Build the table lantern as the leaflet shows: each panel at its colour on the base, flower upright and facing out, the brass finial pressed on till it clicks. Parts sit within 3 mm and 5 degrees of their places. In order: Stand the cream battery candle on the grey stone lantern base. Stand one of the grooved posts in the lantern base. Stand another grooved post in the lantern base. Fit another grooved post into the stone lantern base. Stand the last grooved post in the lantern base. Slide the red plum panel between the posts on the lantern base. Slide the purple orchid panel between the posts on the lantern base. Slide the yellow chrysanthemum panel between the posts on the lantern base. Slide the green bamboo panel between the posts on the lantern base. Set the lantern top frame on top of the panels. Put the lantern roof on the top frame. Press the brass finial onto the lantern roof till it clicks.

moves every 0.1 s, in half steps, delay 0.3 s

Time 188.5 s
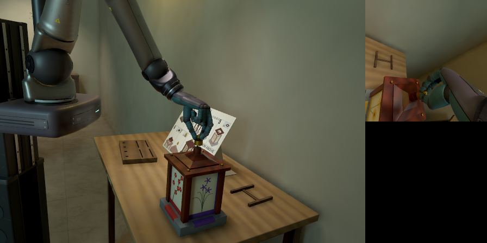C515 R514555423515596476597481485004t515535624i524551625m504556626r490543556l478542551e444438400

R496492500t499521492i498493497m501483491
hold
hold
Ri498495498m498484491
hold
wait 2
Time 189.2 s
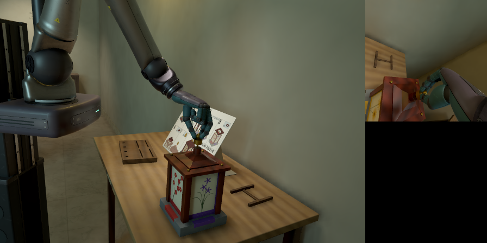C515 R514554423515596476597481485005t514534624i524550624m508557627r490543556l478542551e443438401

R497498501499500497500t505521492i498497499
R497498501499500494500
R497502501t507521492m495481490
R497506501
R497510501
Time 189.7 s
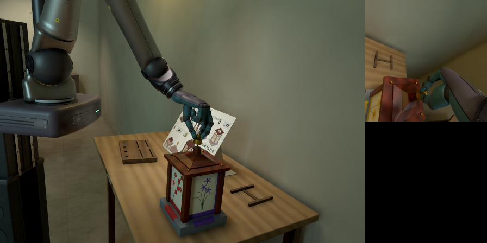C515 R514554423516596476597480485004t511535624i524549624m510559627r490543556l478542551e443438401

R498512499t508522492i499498499m494480489
R498512499
R498498499
Rt510522492m494479488
hold
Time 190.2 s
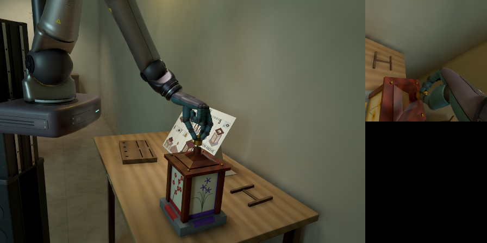C515 R514555424518595475596478485004t511535624i523549624m510559627r490543556l478542551e444439400

hold
hold
Rt503522492i498494498
Rt500522491i498493497m498483490
R498496499
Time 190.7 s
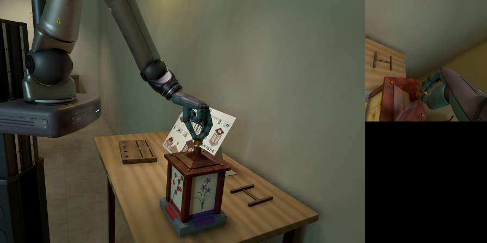C515 R514555424518595475597478485005t517534624i524552625m507556626r490543556l478542551e444439400

R497494498t497523491m498486492
R497492498
Rt495523492
R497496501
Rt494524491i498494498
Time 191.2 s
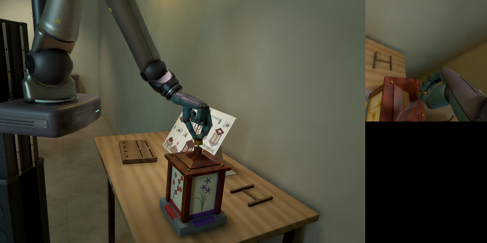C515 R514555424518595475597478485004t521534625i524552625m507553625r490543556l478542551e444438401

hold
Rt493524491
hold
hold
R499498497502500504500
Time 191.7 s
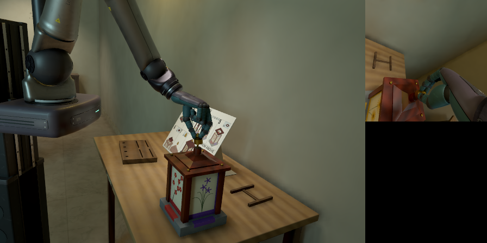C515 R514554424518595475596478485005t521533625i524553625m509553625r490543556l478542551e443438401

R500496496504500509500t492524490i498495498
R501496494505500515500
R503496495506500518500
R503498495506500518500
R505496496507500516500
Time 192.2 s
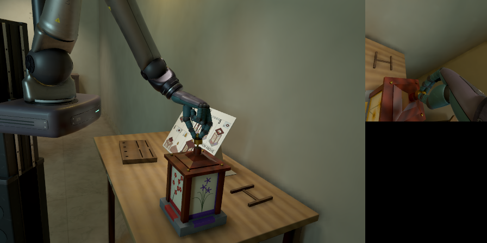C515 R514554424516596476597480485005t520533625i524553625m509554625r490543556l478542551e443438401

hold
hold
hold
Ri499497499
hold
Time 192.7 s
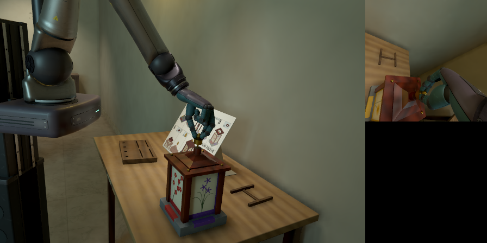C515 R515554423505598479598491485006t517533625i524552625m509555625r490543556l478542551e440436403

hold
hold
R497500501499500494500
R494500501498500492500
R493500503498500487500m496482490
